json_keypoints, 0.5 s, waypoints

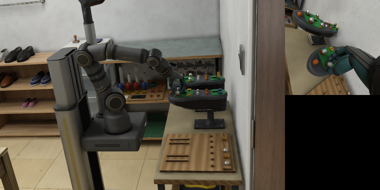R 369 10 193, -1 0 -100, 87 50 -1, 21, tips 13 23 105, 20 56 105, 5 56 105. Base. Camera 515 -1448 790, -20 90 -38, 98 17 -11
{"arm": {"points": [370.2, 10.2, 312.7, 351.3, 0.1, 192.8, 386.6, 20.5, 192.5], "thumb": [13.1, 22.8, 104.5], "index": [20.5, 56.2, 105.3], "middle": [5.0, 56.1, 105.5]}, "base": [0.0, 0.0, 0.000]}

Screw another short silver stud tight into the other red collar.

{"arm": {"points": [371.0, 9.1, 309.7, 372.1, -6.1, 189.7, 370.1, 24.2, 189.7], "thumb": [13.1, 27.7, 104.5], "index": [20.0, 51.1, 105.3], "middle": [5.0, 51.1, 105.5]}, "base": [0.1, 0.1, 0.000]}
